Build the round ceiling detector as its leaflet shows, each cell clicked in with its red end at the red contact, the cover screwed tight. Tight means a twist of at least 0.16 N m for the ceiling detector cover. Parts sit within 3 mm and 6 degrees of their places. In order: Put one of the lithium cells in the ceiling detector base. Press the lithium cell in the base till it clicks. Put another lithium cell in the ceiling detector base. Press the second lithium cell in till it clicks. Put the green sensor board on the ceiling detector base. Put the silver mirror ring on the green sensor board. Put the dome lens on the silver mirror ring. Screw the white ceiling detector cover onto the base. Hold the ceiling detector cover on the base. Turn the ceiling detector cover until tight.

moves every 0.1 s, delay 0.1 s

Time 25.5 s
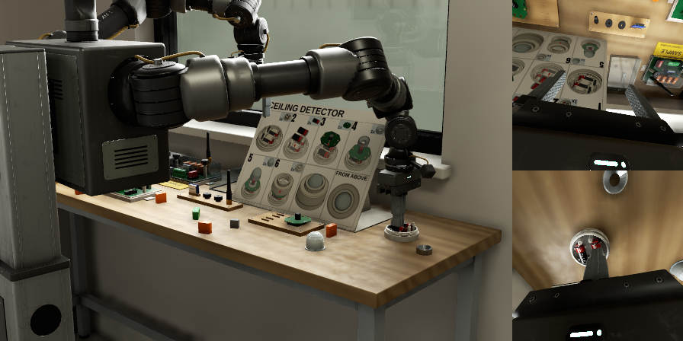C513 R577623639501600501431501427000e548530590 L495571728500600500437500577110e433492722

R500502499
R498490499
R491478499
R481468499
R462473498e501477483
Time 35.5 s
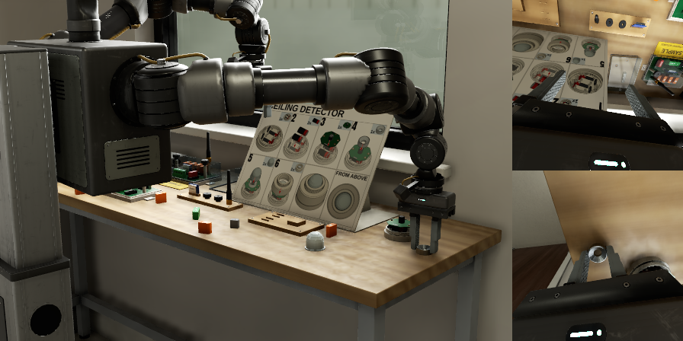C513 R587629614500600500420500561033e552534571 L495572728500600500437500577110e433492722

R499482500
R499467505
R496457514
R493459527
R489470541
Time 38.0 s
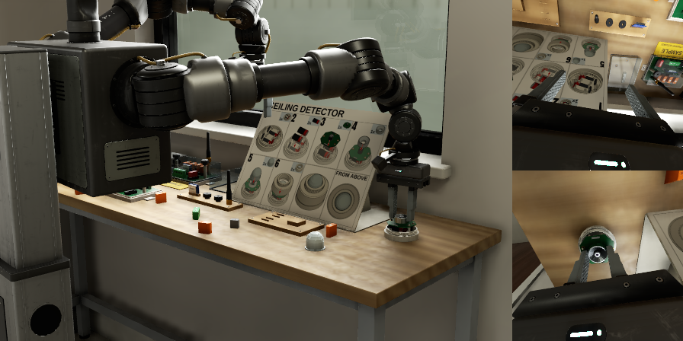C513 R580620642500600500420500561033e547530594 L495572728500600500437500577110e433492722

hold
hold
R500501500500500500513
hold
hold
hold
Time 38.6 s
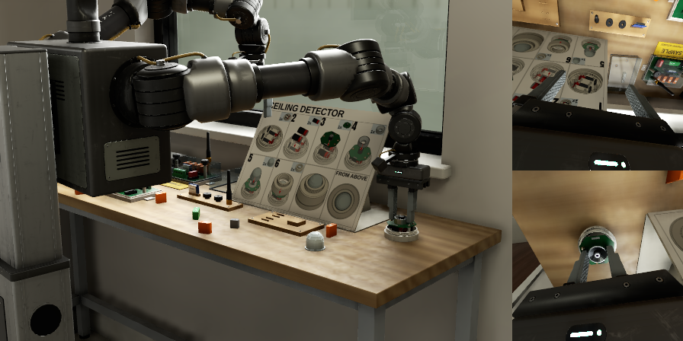C513 R580621642500600500420500561040e547531594 L495572728500600500437500577110e433492722

hold
hold
R499494499
R499486499
R491480497
R478480493
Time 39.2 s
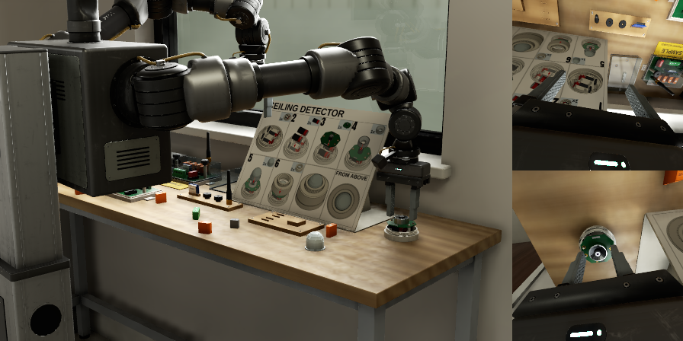C513 R580618642500600500420500561046e547530593 L495572728500600500437500577110e433492722

R463485487500500500516
R453491482e507487465
R447496480e504484469
R445499480e502486476
R443500481e502492479
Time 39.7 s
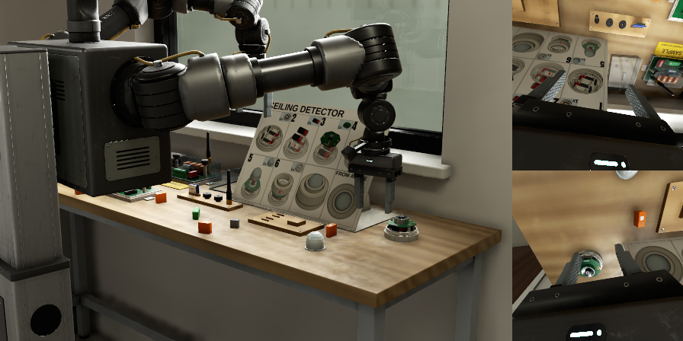C513 R560613635501600500420500561062e549523580 L495572728500600500437500577110e433492722

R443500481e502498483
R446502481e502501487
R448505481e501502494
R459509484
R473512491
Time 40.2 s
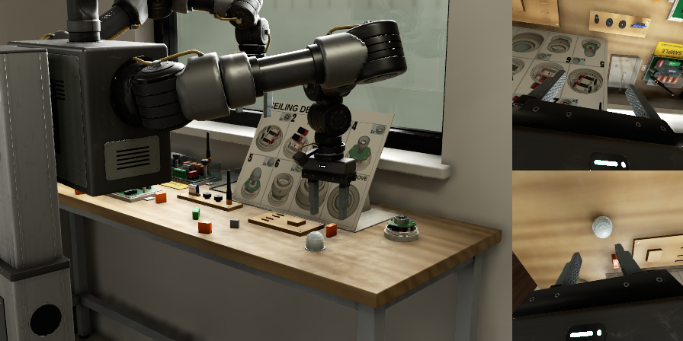C513 R534614625501600500420500561062e550521572 L495572728500600500437500577110e433492722

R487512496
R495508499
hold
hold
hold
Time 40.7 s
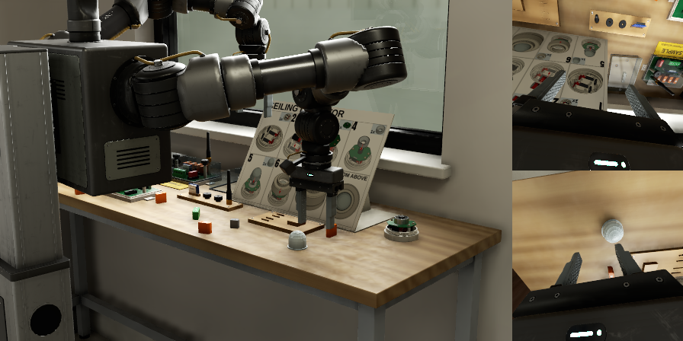C513 R529618624500600500421500561062e551523573 L495572728500600500437500577110e433492722

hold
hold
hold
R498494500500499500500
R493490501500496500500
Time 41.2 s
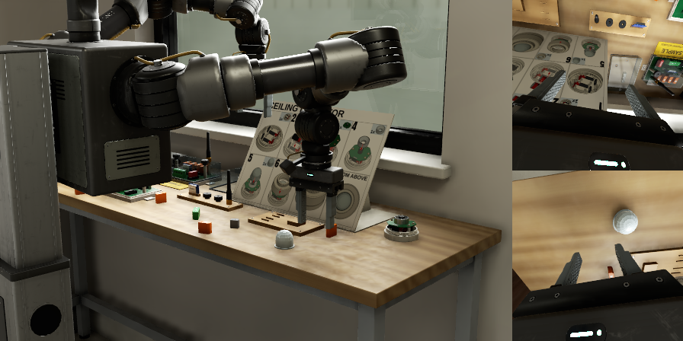C513 R529617624500600500420500561062e551523573 L495572728500600500437500577110e433492722

R482490503500490500500
R472495505500484500500
R466499507500480500500
R466502507500480500500
R474506505500485500500
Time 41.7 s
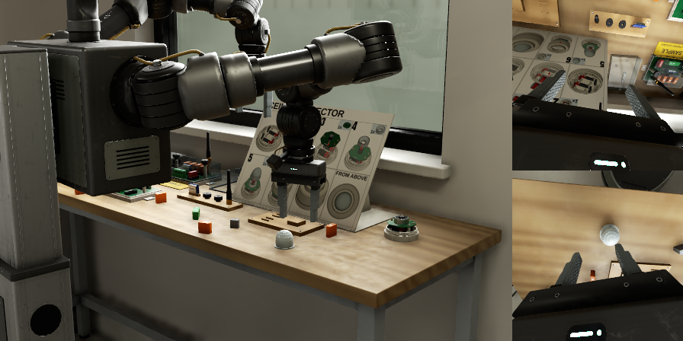C513 R518615626500600500409500541062e549521579 L495572728500600500437500577110e433492722

R483509503500490500500
R493508501
hold
R500500500
hold
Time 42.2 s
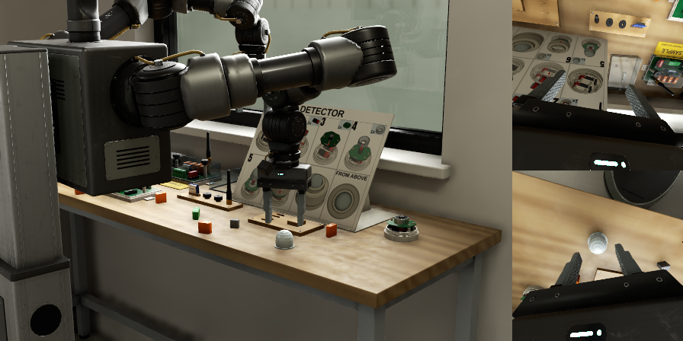C513 R512617627500600500405500530062e548523586 L495572728500600500437500577110e433492722

hold
hold
R500509500
R500519499
R500527499e501518505
R500526500
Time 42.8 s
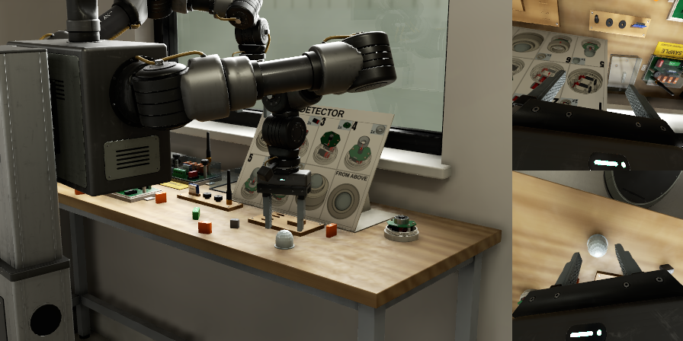C513 R512622627500600500405500530062e549526586 L495572728500600500437500577110e433492722

R500520500
R499512500
hold
hold
hold
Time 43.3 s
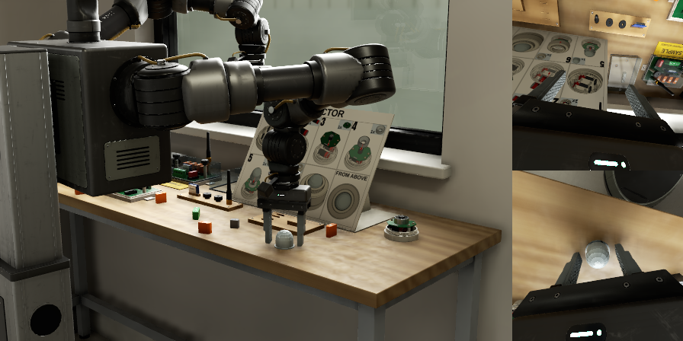C513 R512629627500600500405500530062e549532588 L495572728500600500437500577110e433492722

R500500500500500500474
hold
hold
hold
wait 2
R500494500 L494502503500501500466
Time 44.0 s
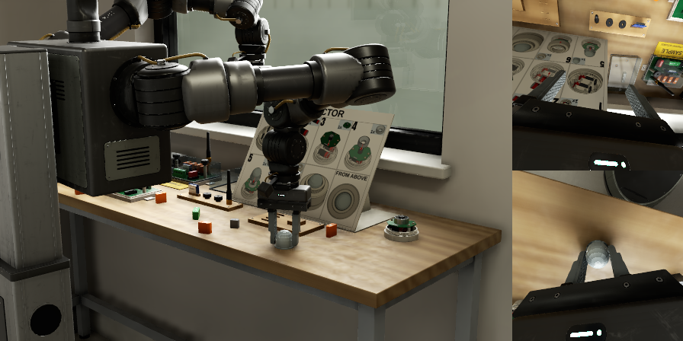C513 R512629627500600500405500530038e549532588 L495572728500600500437500577110e433492722

R501484500 L483505508500503500500
R505473502 L469510515500507500500
R512466504 L456514522500510500500
R523465506 L448517526500511500500e453501533
R536470508 L445518527500511500500e450502531
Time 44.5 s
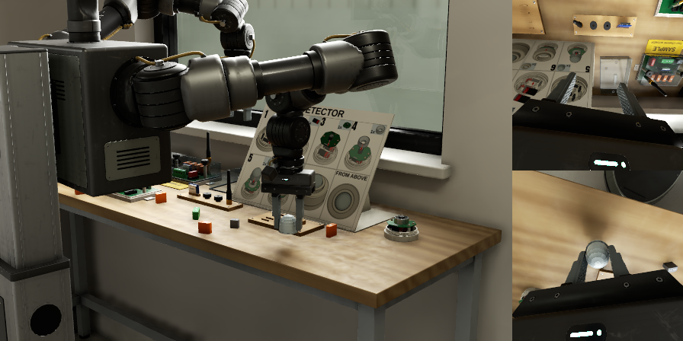C513 R515619628500600500405500530038e549525585 L483576734500600500445500583076e424492730

R546478510 L446518526500512500500e450504528
R552486511 L447517526500512500500e451506525
R555492511 L446518527500512501500e451507522
R555496512 L446518527500511501500e451515522
R556499512 L446518527500512500500e450520521
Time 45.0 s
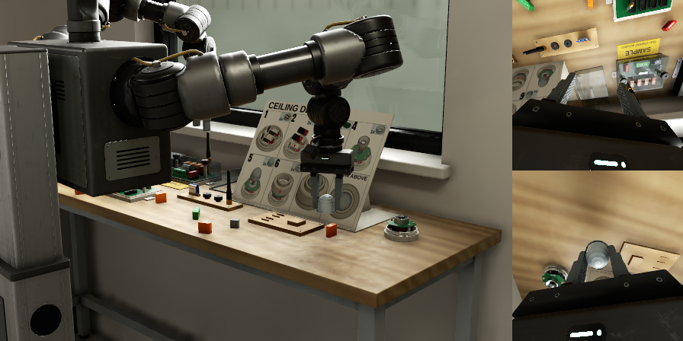C513 R539610633499600500405499530038e549519577 L456585747500600500462500593076e400494744

R555500513 L446518527500512500500
R555500512 L446518527500512501500
R557501512 L445518527500511501500
R554502512e494502528 L447518527500511500500
R550503511e493504531 L447518526500511500500
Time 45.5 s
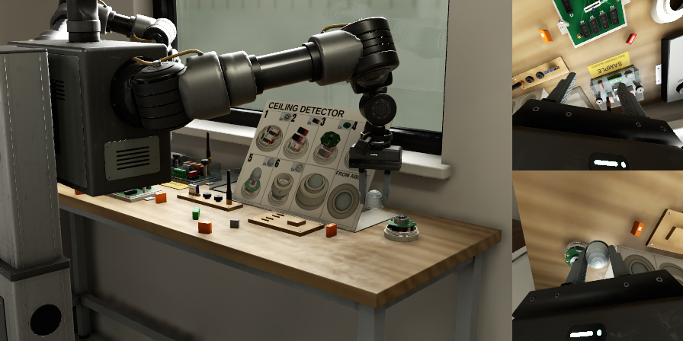C513 R566610639499600500405499530038e548520582 L430594761500600500481500598076e375503752

R539504510 L445519527500512500500e452524502
R524508506 L446518527500512501500e454525500
R512509502 L446518526500512501500
R504506500 L446517526501512501500
L447520525501511500500
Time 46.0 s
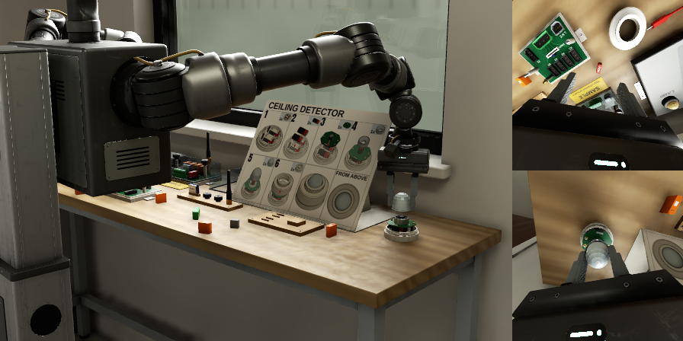C513 R580613642500600500405500530038e546523593 L404603774500600499501501600076e352515753

L448523526501511500500
L458526521500510500500e475526495
L472527514500508501500e486523498
L487522507500505501500
hold
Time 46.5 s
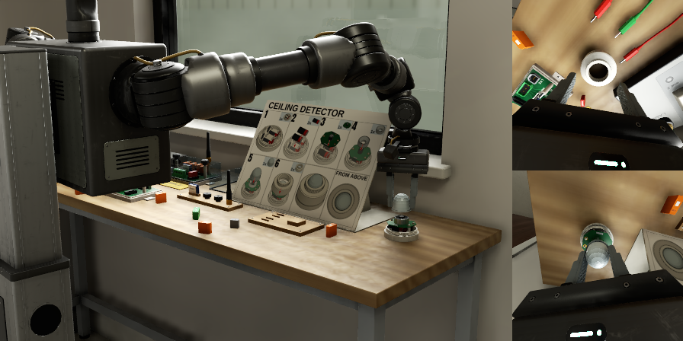C513 R580613642500600500405500530038e546524593 L384615784500600499517501598076e338527750

L500502500
hold
R500499500
hold
hold
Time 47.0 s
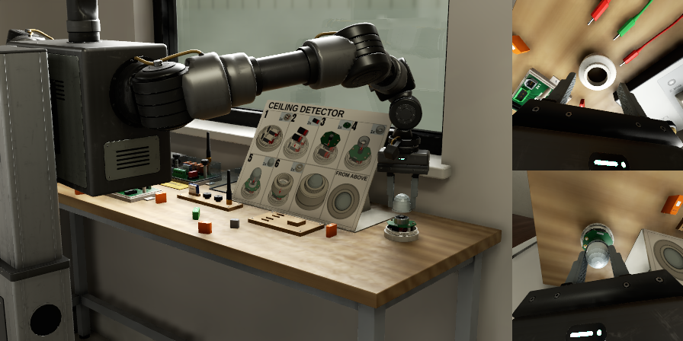C513 R580613642500600500405500530038e546524593 L383616784500600500518500598076e337528750

R500506500 L500505500
R500512500 L500511499
R500514500 L499515499e500509501
R500512500 L499515499
R500510500 L499511500
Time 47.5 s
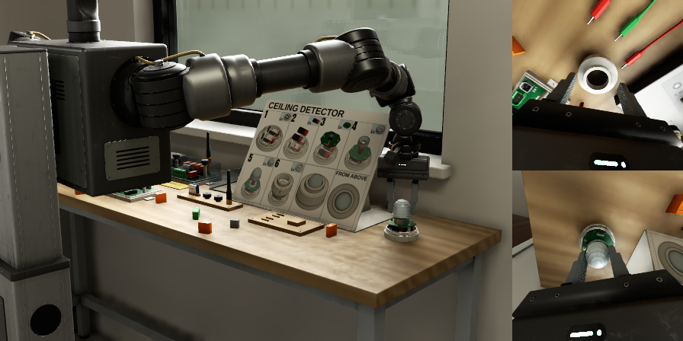C513 R580617642500600500405500530038e546526594 L383620784500600500518500598076e338530751

R500508499 L500507500
R500507499
R500506499 L500501499
R500504500
hold
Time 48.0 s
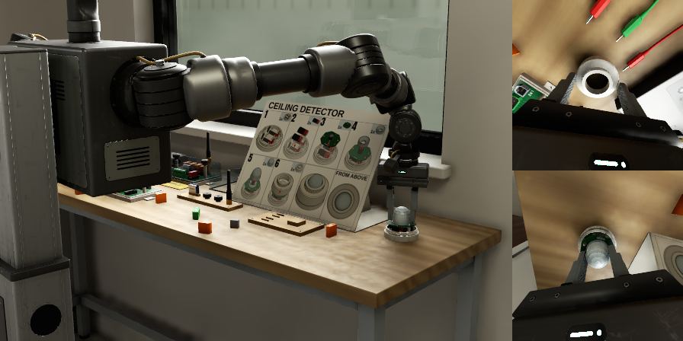C513 R580621642500600500405500530038e546529594 L383623784500600500518500598076e338531751

hold
R500500500500500500516 L500500500500500500460
L500500500500500500460
L500500500500500500460
hold
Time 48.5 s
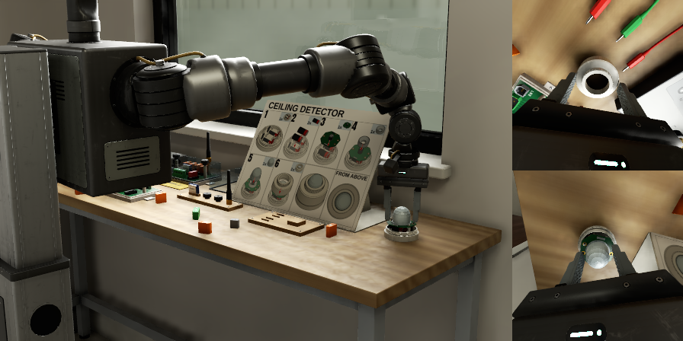C513 R580621642500600500405500530054e546529594 L383623784500600500518500598069e338531751

L500499500500500500460
L500499500500500500490
R500495500 L500493500500501500490
R500486500 L500482499500501500490
R501475500 L502468500500503500500
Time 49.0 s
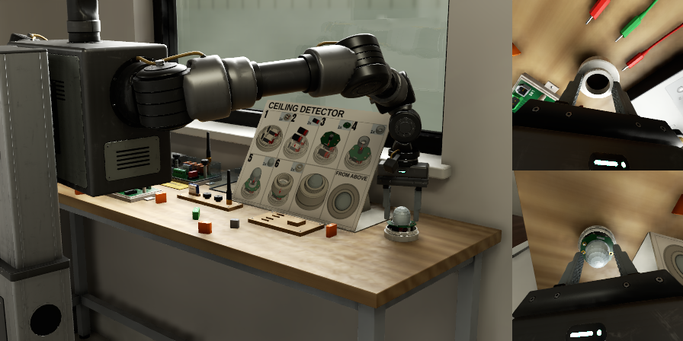C513 R580620642500600500405500530054e546529594 L383622784500600500519500598054e338531751

R504467499 L503457500500504500500
R507464498500500500506 L505452501500506500500e501480498
R509468499 L510448502500507500500e507467498
R510474499 L515444504500507500500e516455498
R507485500 L521445505500507501500e524452498
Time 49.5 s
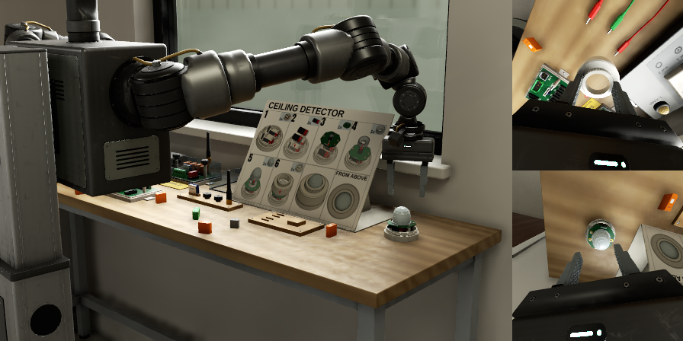C513 R583604642500600500405500530060e545520594 L386600785501600500528500596054e337524749

L527450506500507501500e531457499
L536455508500508500500e539461500
L543461510500507500500
L549470511500507500500
L554479512500507500500
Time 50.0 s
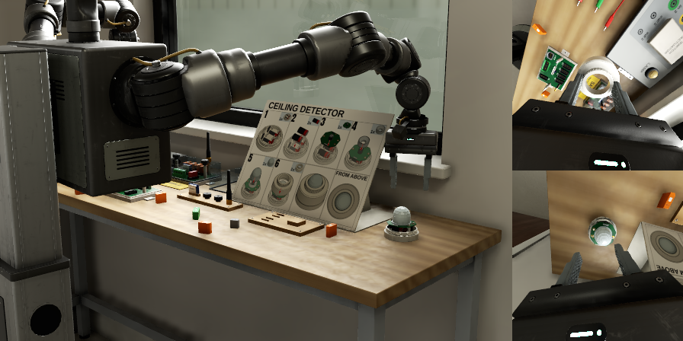C513 R584602642500600500405500530060e544518596 L402578788500600500539500592054e353503749

L557488513500508500500
L559494514500508500500
L559498511501508500500
L559499506501507499500
L556500498501507499500
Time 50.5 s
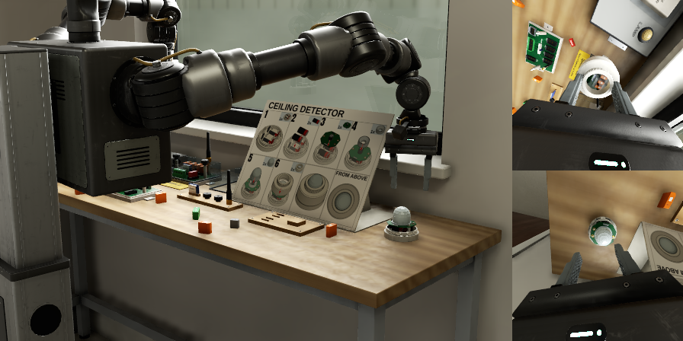C513 R584602642500600500405500530060e544518596 L430573794499600500550501586054e385498749

L551499489500506499500e547501488
L544499478500507500500
L535499468500506500500
L525500457500507500500
L515499449500507499500
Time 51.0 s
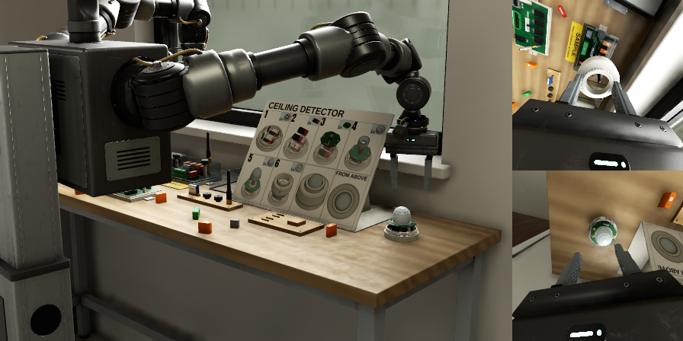C513 R584602642500600500405500530060e544518596 L452573785499600500560500580054e405498744

L504499443500507499500
L498499440499507499500e473488502
L493499439499508500500e477483497
R500500499 L492499438499508500500e481483495
L491500438499507500500
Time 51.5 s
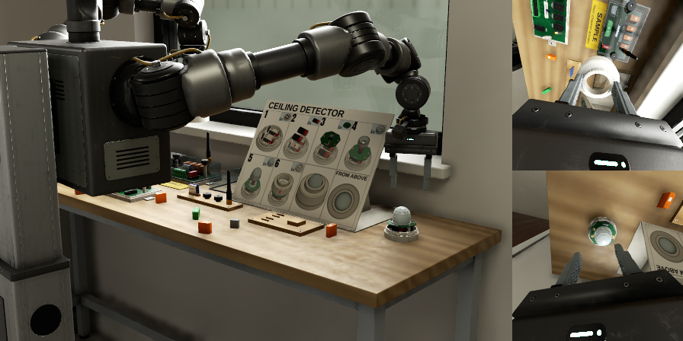C513 R584602642500600500405500530060e544518596 L453573757500600501569499572054e394493744

L490501438499507500500
L490505439499508501500
L491510445499508501500
L493518459499506501500
L496522474499504500500e507506502
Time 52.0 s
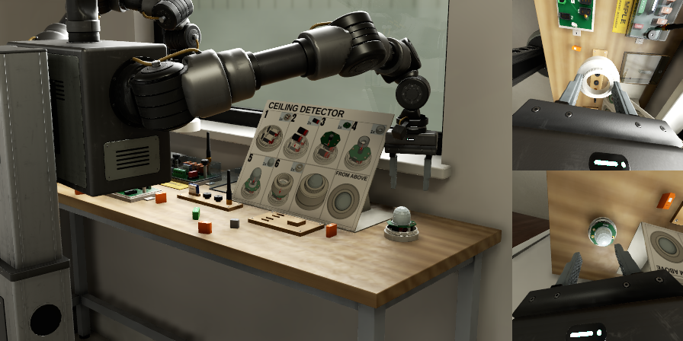C513 R584602641500600500405500530060e544518595 L449576728500600501578500563054e391489743

L498516489499502500500
L499507496
hold
hold
hold
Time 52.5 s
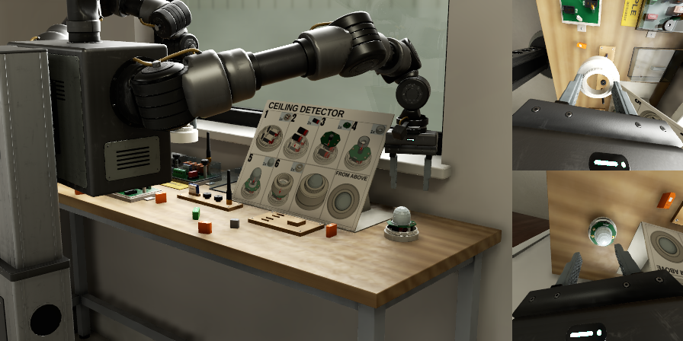C513 R584602642500600500405500530060e544518595 L448581724500600500580500561054e393491744

B500500497
B502500489
B504500476
R501500499 B507500462
R502501498 L503500499 B508500451
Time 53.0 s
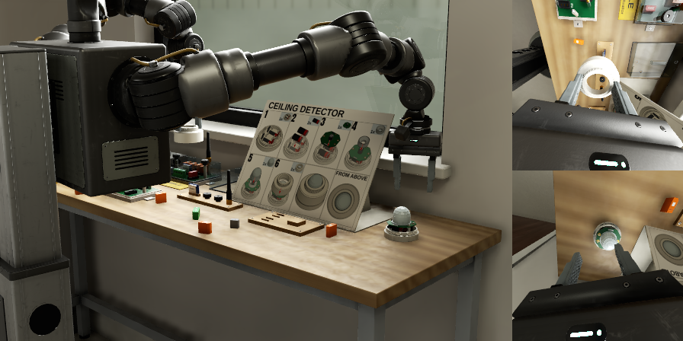C513 R586602635500600500406500534060e545518592 L454581723500600500582500557054e398491744

R502501497 B510499440
B511499432
R500500498 L500499499 B513499425
L500499499500501500500 B514499422
R500500499 L500499499 B514499418
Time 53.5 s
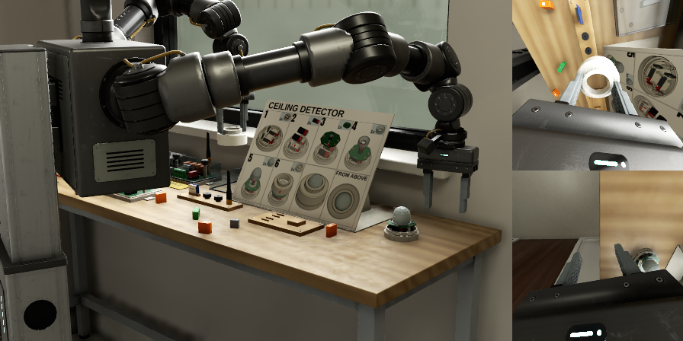C513 R593602594500600500416500555060e543518564 L485581711500600500593500537054e433491745

B514499418
B514499420
B513499423
B512499428
B511499438
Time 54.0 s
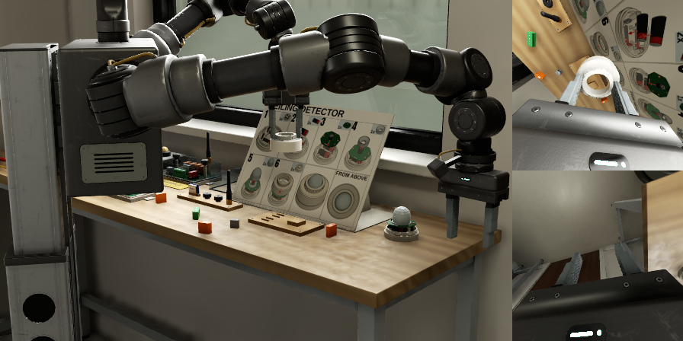C513 R590602544500600500435500576060e533518529 L518581686500600500600500509054e478491734

B510499447
R500499502 B507500458
B505500470
L498500502 B503500483
R500499502 L498500503500499499500
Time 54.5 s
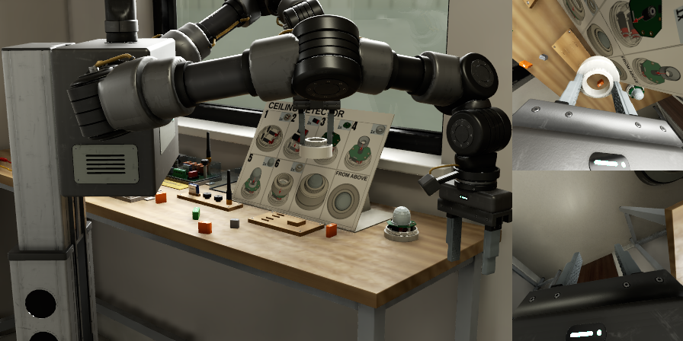C513 R582602518500600500448500585060e522518510 L533581669500600500600500493054e504491721

hold
R500499502
hold
hold
hold
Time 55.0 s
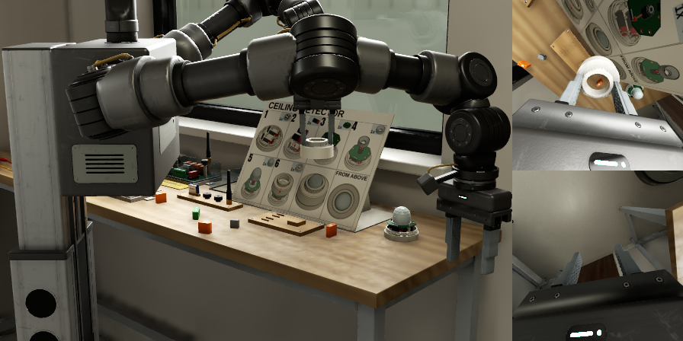C513 R581602518500600500448500586060e521518509 L533581670500600500600500493054e505491721

L507504491500503500500
L515508480500507500500
L525514466500511500500
L532517457500514500500
L538520455500515500500
